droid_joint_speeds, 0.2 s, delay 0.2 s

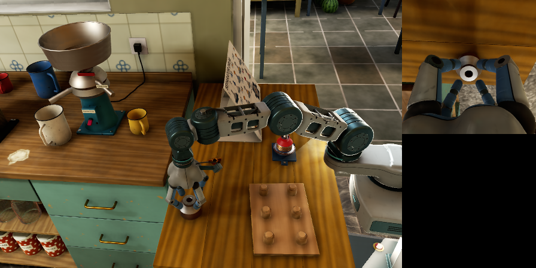R joints -1 -25 54 43 -1 84 -26, 692 234 924, -1 0 -100, 61 79 -1, 54, tips 0 -36 157, 36 0 157, 0 36 157, -36 0 157. Torso joints 547. Base. Camera 441 922 1769, 21 -75 -63, -97 -22 -7

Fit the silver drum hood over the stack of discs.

[0.00, 0.01, 0.01, -0.01, 0.00, 0.00, 0.00, 0.81, 0.000, 0.019, -0.001, -0.013, 0.000, 0.003, 0.000, -0.015, 0.003, 0.011, 0.000, 0.003, 0.000, 0.000, 0.000, 0.00]
